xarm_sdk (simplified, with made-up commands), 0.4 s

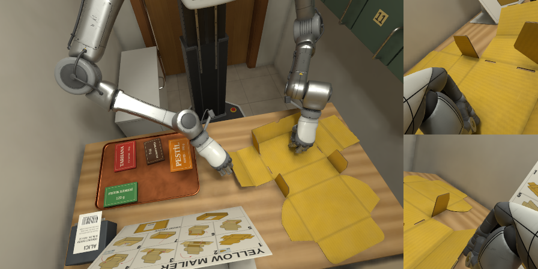R 557 -144 72, 14 30 -94, 95 24 22, 0, tips 22 47 87, 18 55 135, 7 47 80, -11 43 72. L 545 140 15, -7 -6 -100, -90 44 4, 0, tips 22 -47 87, 19 -47 133, 6 -47 81, -11 -43 71. Base. Camera 807 -281 751, -52 11 -85, 32 94 -7
right.set_servo_cartesian([556.7, -143.7, 72.5, 167.1, -14.7, 107.6])
right.set_gripper_position(0)
right.move_thumb(22.4, 47.3, 86.8)
right.move_index(18.0, 55.5, 135.3)
right.move_middle(6.5, 47.2, 80.5)
right.move_ring(-10.9, 43.0, 71.6)
left.set_servo_cartesian([545.2, 139.9, 15.4, 177.7, -5.0, -115.9])
left.set_gripper_position(0)
left.move_thumb(22.5, -47.5, 86.7)
left.move_index(19.4, -47.0, 132.9)
left.move_middle(6.2, -46.7, 80.8)
left.move_ring(-11.1, -43.4, 71.4)
base.move(0.0, 0.0, 0.0)

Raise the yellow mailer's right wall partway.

right.set_servo_cartesian([557.3, -153.8, 16.3, 168.0, -22.4, 107.2])
right.move_thumb(22.2, 48.0, 87.4)
right.move_index(18.6, 51.4, 134.1)
right.move_middle(6.2, 46.9, 80.0)
right.move_ring(-10.9, 43.0, 71.5)
left.set_servo_cartesian([540.3, 141.9, 2.8, 177.0, -4.9, -115.8])
left.move_thumb(22.4, -47.9, 86.8)
left.move_index(17.3, -59.2, 135.9)
left.move_ring(-11.1, -43.3, 71.9)
base.move(0.1, -0.1, 0.0)
